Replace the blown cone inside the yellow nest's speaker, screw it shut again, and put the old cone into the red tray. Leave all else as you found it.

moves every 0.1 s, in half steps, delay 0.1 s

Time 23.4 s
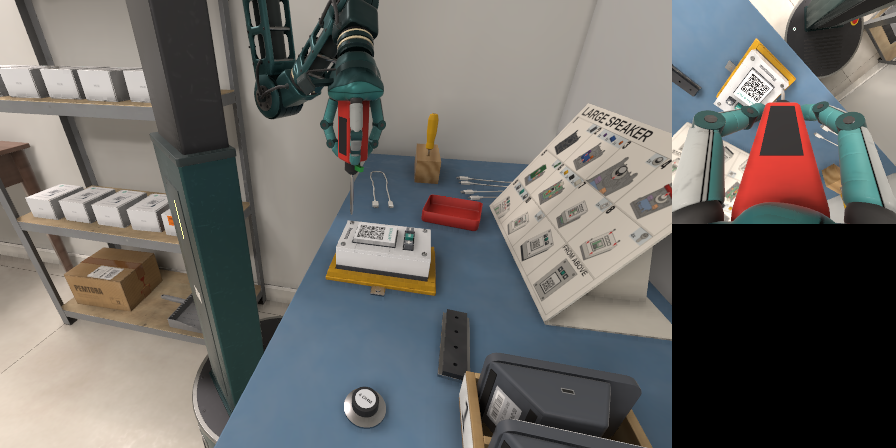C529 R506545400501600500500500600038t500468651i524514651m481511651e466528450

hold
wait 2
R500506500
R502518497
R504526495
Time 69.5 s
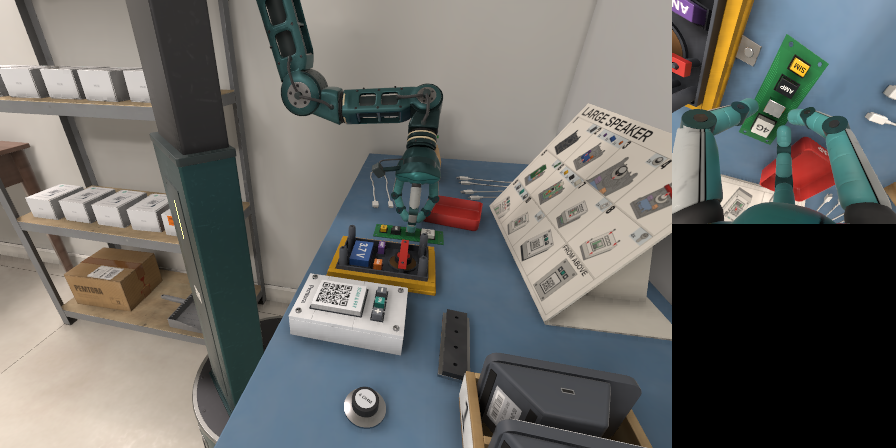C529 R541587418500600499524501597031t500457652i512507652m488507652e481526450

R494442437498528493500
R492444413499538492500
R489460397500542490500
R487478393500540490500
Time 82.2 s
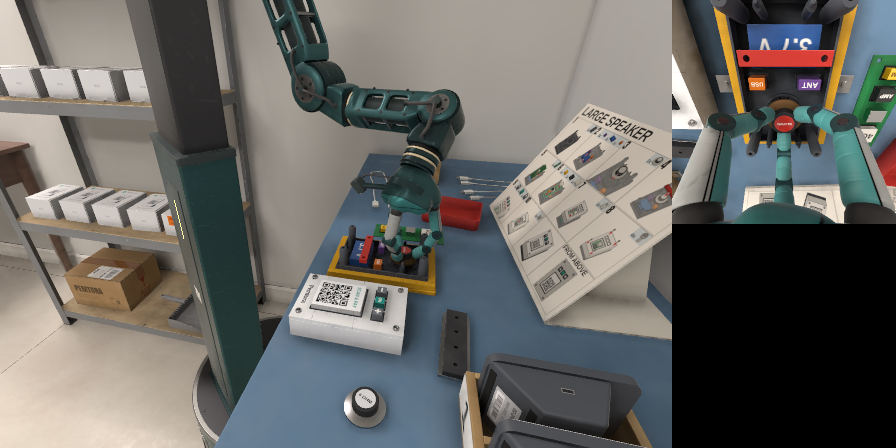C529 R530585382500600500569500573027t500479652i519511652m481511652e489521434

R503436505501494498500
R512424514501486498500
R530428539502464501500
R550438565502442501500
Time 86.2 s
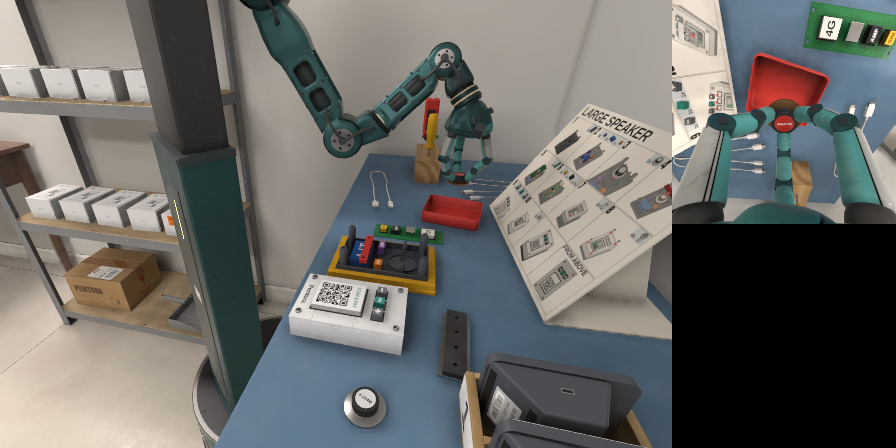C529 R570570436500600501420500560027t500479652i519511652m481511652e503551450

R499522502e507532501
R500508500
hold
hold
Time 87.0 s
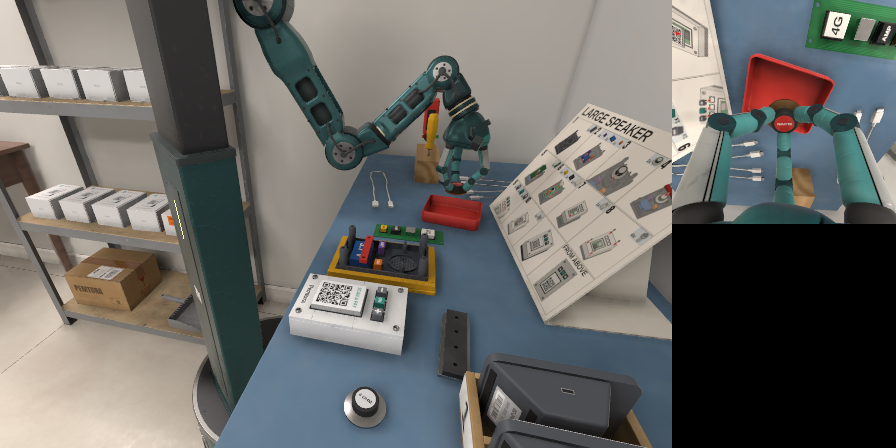C529 R570575436500600501420500560027t500479652i519511652m481511652e504558450

R500518497
R500506497498500499500
hold
hold
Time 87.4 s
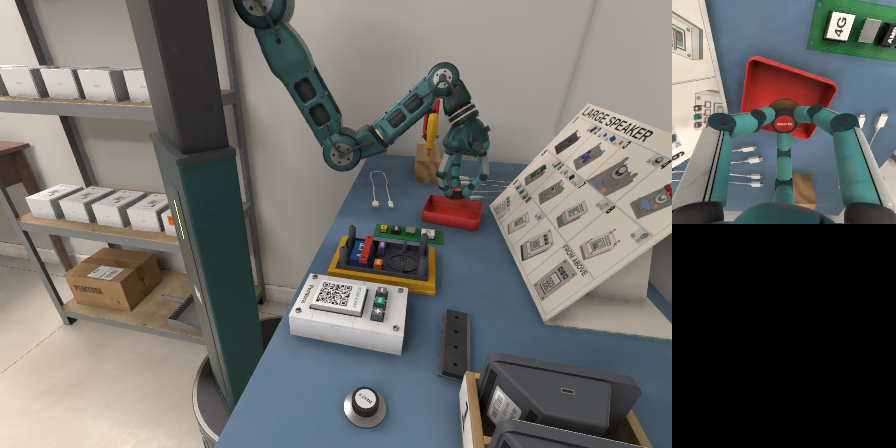C529 R570578435500600500420500560027t500479652i519511652m481511652e502558450

hold
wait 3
R499518502
R498536503
R498542503
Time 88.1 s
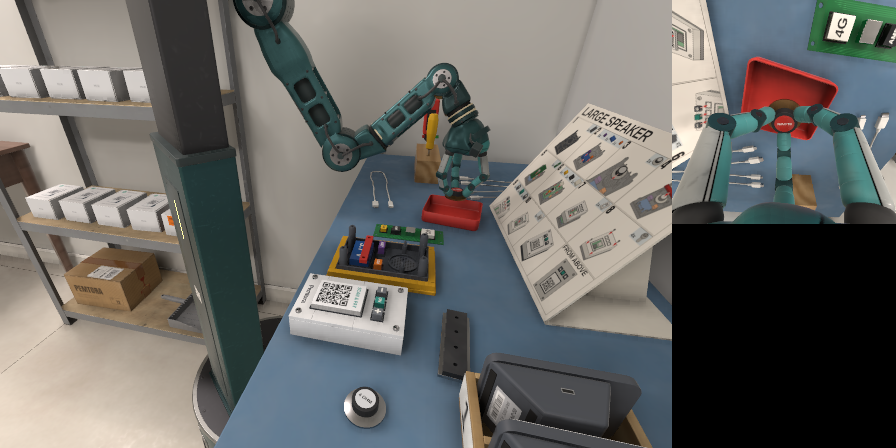C529 R570579435500600499420501560027t500479652i519511652m481511652e501559451

R499532502
R500526500
R500522500
R498522499
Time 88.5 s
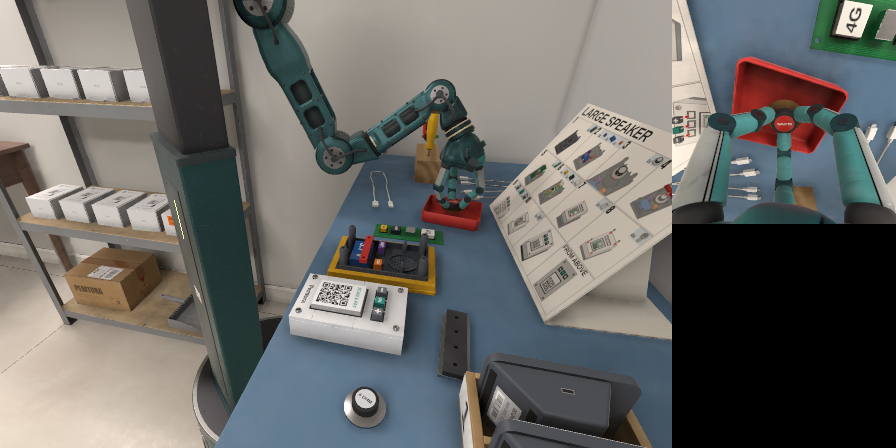C529 R570586436500600499420500560027t500479652i519511652m481511652e498561451

R498522499
hold
hold
R502500501
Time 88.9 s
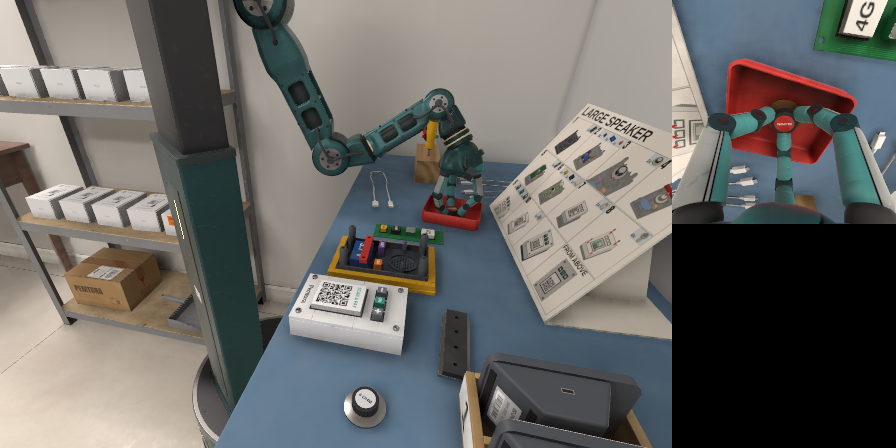C529 R569591435500600499420500560027t500479652i519511652m481511652e496562451

hold
R500500500t500507497i490494495m511494495
Rt500502500i497498499m504498499
Rt500499500i501500500m499500500
Rt500499500i501501500m499501500
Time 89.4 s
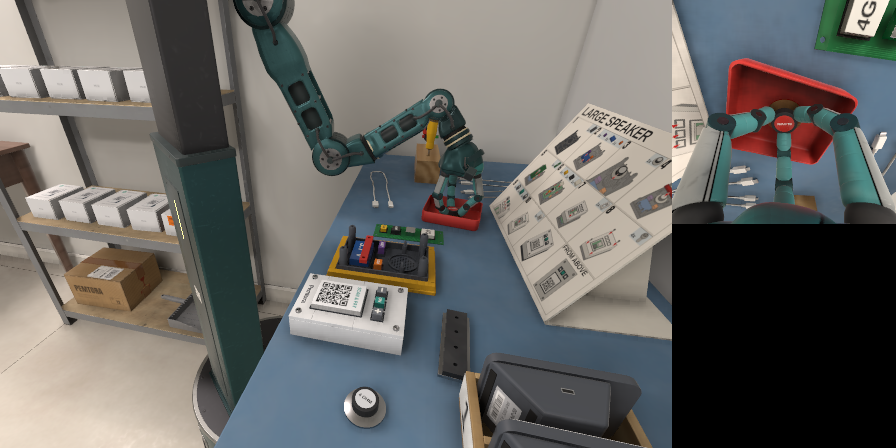C529 R569591435500600499420500560027t500478652i519511652m481511652e496562451

Rt500498500i501501500m498501500
Rt500498500i502501500
Rt500495500i505503500m495503500
Rt500495500m495503500
Rt500496500
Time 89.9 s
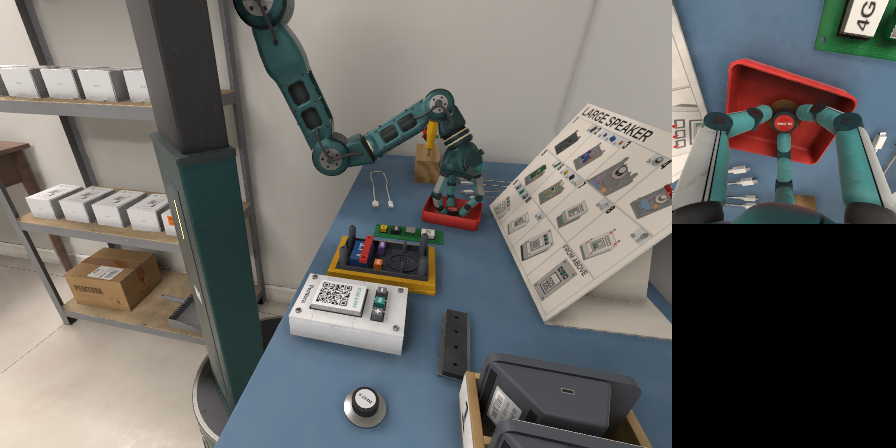C529 R569591435500600499420500560037t500473652i523514652m477513653e496562451

Rt500498500
Rt500499500
Rt500499500
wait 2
R500486500
R500468500
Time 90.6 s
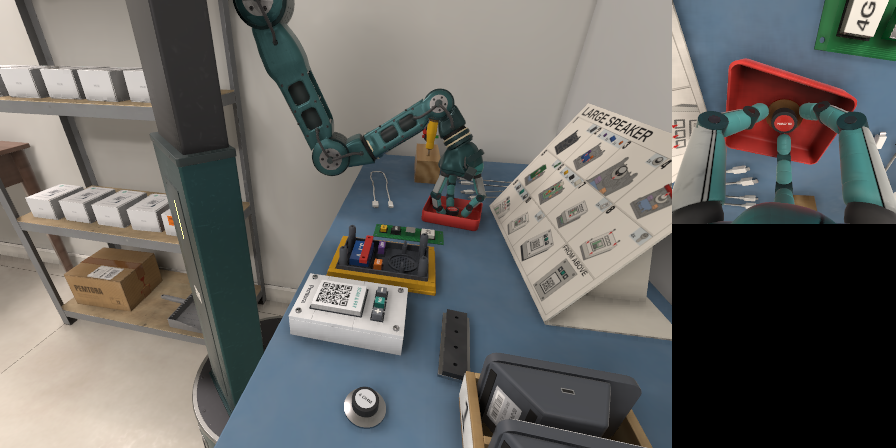C529 R569591435500600499420500560043t500470652i526515652m474515653e496562451

R500454500
R498446499
R496440486500504500500
R486444469502508501500
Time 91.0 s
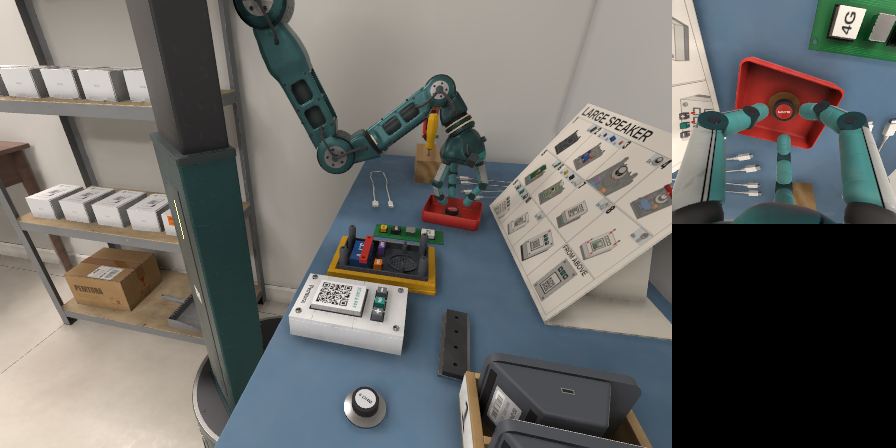C529 R569582435500600499420501560043t500470652i526515652m474515653e500560451

R473464438500514503500
R458486408500522503500
R451496395500526503500
R449496394500526503500
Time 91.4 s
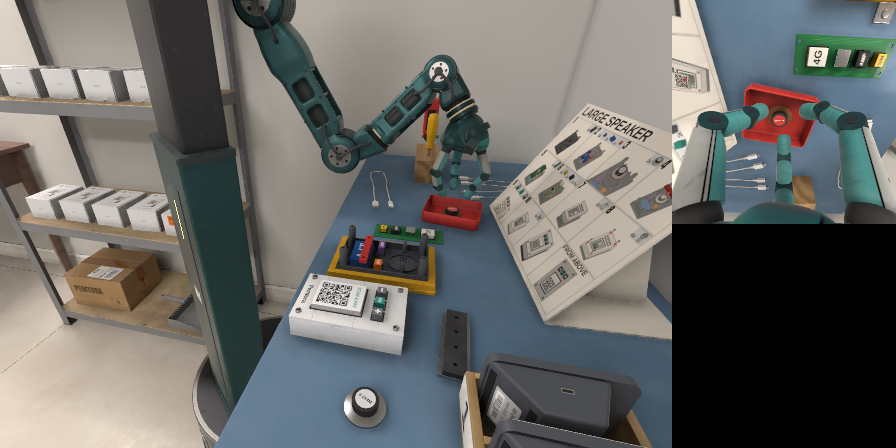C529 R564574423499600500427500568044t500470652i526515652m474515653e502558446

R448496395500526503500
R449496396500526503500
R451498395499526502500
R451498395499526502500
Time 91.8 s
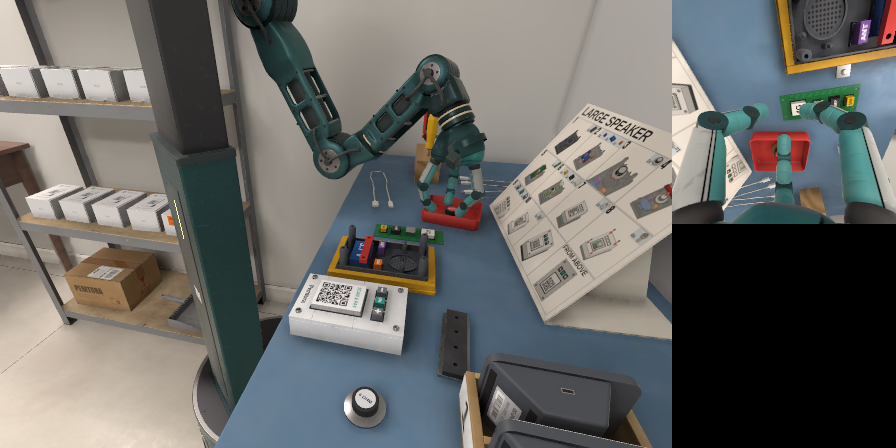C529 R553573401498600501441498581044t500470652i526515652m474515653e499558436

R451498395500526500500
R451498395500526500500
R448498395497524500500
R448500395497524500500
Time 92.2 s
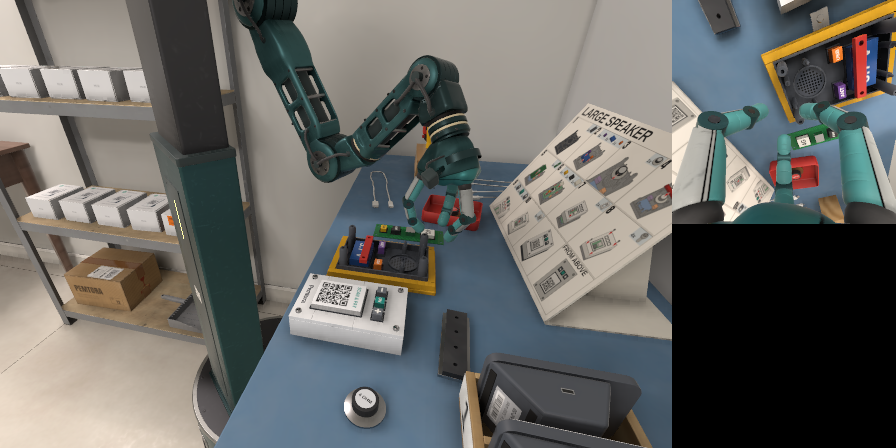C529 R542573378498600502458497591044t500470652i526515652m474515653e496556425

R446500397499526502500
R446502397500526500500
R448504398498524499500
R446504397497524500500
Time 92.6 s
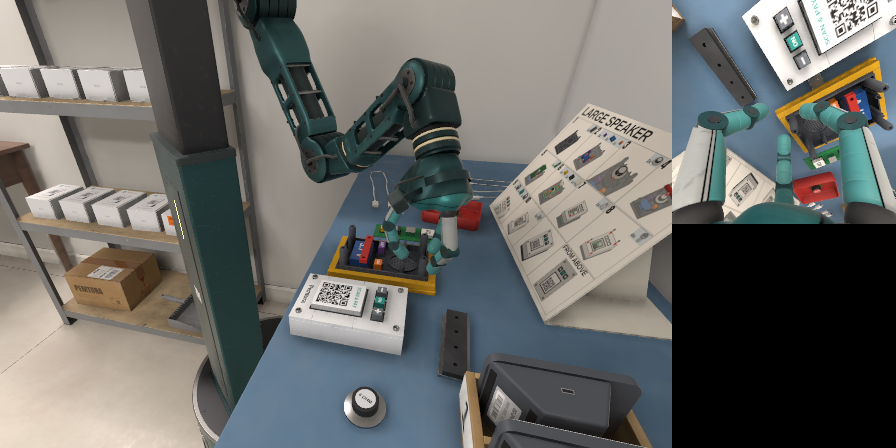C529 R531573356498600503475497597044t500470652i526515652m474515653e494552414

R446504397497526500500
R446506397497526500500
R446508397496524499500
R447510399496524499500
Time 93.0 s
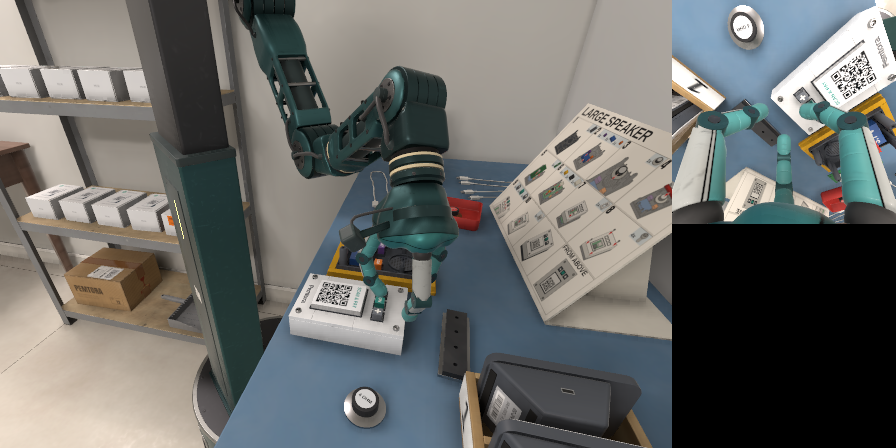C529 R519574334499600503494497600044t500470652i526515652m474515653e490545402

R451510408496522499500
R458514421496518499500
R474524452496512499500
R490534480
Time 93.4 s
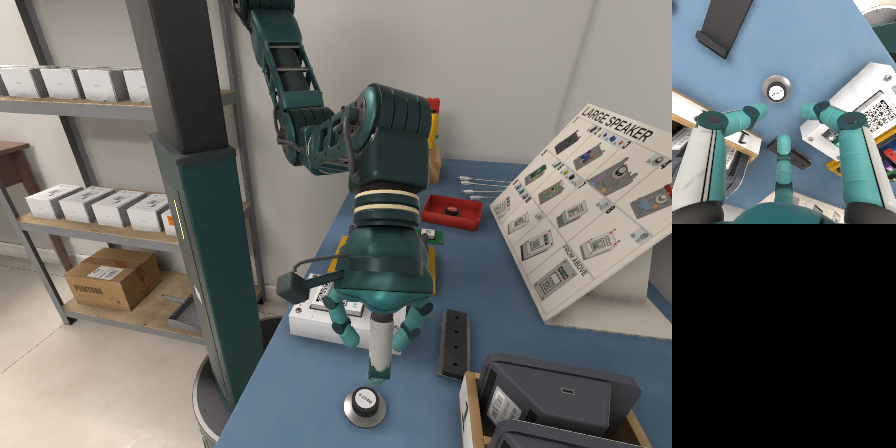C529 R508577314500600501510499600044t500470652i526515652m474515653e487535390

R500524497
R502508501
R502500501
hold
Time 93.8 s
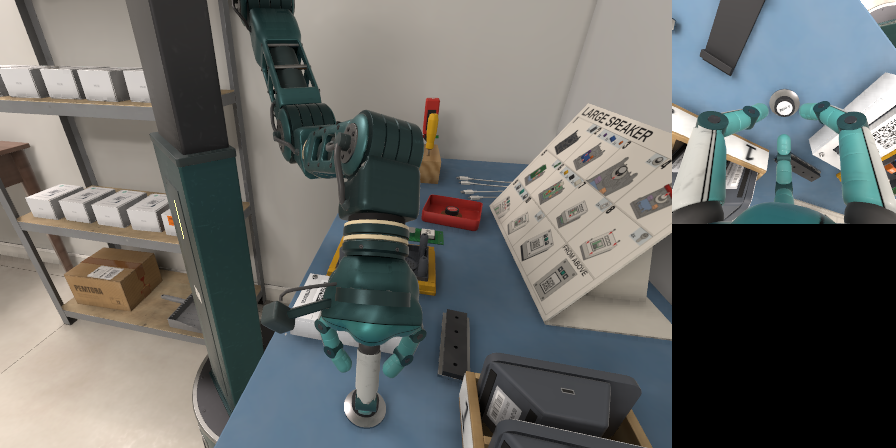C529 R507581311500600500512500599044t500470652i526515652m474515653e486534390

hold
hold
R502518501t500502500i498499500m503498499
R500534503t500507498i491495497m510494496
R500540503t500502499i497498499m504498499
